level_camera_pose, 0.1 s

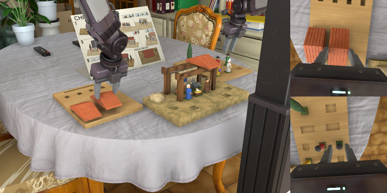R 379 388 1362, -15 97 21, 82 0 57, 35. L -141 404 924, -21 93 30, 82 0 58, 57. Base. Camera 1252, -1 42 91, 100 2 0
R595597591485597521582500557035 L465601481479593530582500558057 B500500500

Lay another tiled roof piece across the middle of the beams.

R595597590485597521582500557035 L465593481479593530582500558047
